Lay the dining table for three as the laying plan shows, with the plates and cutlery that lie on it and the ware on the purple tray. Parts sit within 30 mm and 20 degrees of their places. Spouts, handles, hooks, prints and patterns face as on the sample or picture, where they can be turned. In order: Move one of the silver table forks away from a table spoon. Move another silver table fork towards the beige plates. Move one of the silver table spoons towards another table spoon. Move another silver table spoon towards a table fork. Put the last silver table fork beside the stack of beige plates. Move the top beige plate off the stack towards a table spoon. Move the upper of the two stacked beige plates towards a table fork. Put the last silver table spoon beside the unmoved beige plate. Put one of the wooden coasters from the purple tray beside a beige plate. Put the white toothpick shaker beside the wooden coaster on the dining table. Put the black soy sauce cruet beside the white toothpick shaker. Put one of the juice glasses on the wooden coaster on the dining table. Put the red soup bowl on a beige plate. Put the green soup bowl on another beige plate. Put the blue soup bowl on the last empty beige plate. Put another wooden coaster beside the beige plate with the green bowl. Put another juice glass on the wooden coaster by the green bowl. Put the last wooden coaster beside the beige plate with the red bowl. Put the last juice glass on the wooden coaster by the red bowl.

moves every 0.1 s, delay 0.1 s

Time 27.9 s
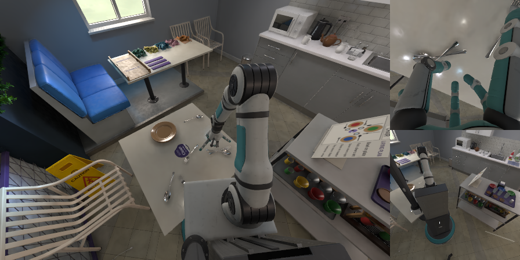C554 R531707375500600500469500595039t500472647i613463629m516522647r484522647l389464631e536553328 E495554

hold
R514499501t500499500m501501500r499501500
R528499503
R541499504500500501500
R548498504t500499500
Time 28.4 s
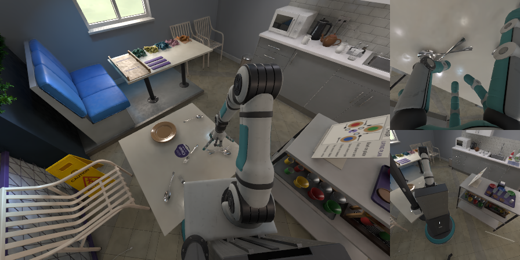C554 R537707376500600500469500595041t500472647i613463629m517523647r483523647l389464631e540553328 E495554

R551498505
R549499505
R541499504
R529499503
R515499501
